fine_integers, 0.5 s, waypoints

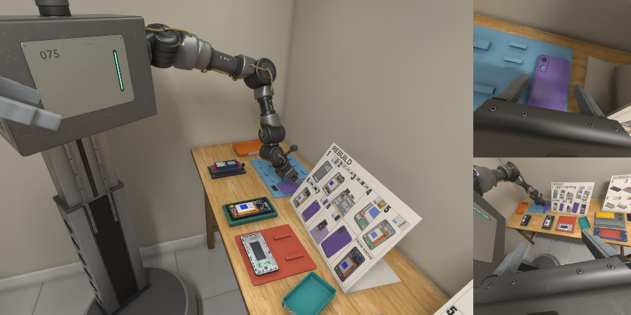R 368 -168 590, 10 81 -57, 99 -14 -3, 110. L 408 654 47, 37 56 -74, 83 -55 0, 89. Base. Camera 805 -266 719, -54 67 -51, 77 64 2
36845,-16763,59015,-17825,-15178,-8990,11000,40848,65374,4672,-23385,-12564,-8953,8933,0,0,0

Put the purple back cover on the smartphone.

36849,-16764,59008,-17831,-15177,-8988,11000,40823,65335,2646,-23390,-12565,-8948,8933,-34,1,-5
